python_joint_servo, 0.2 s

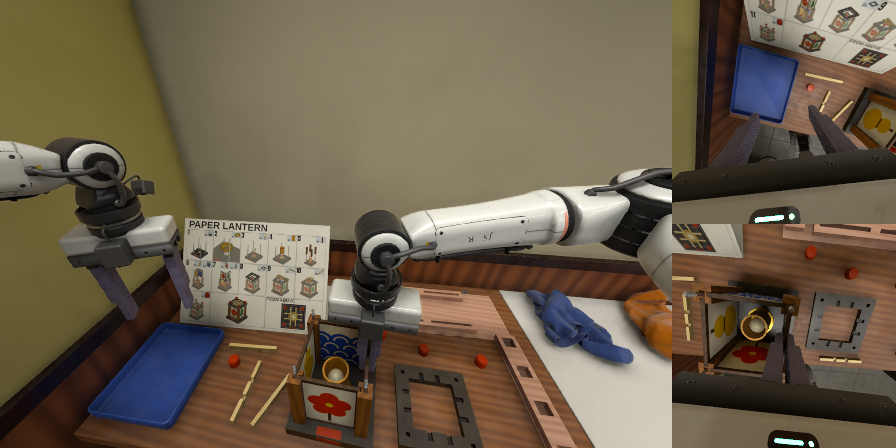R joints 101 41 -103 118 -85 81 -78, 386 -146 946, 0 0 -100, -44 -90 0, 5. L joints 119 29 -123 78 -61 80 -140, 540 200 1027, 0 0 -100, 0 -100 0, 80. Torso joints 380. Base. Camera 157 -24 1374, 83 -23 -50, -27 -96 0
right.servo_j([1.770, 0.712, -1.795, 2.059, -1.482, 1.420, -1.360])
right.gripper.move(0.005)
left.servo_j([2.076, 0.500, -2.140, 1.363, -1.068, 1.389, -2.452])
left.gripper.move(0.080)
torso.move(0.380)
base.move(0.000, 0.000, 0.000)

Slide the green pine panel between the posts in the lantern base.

right.servo_j([1.755, 0.711, -1.804, 2.059, -1.501, 1.407, -1.356])
right.gripper.move(0.004)
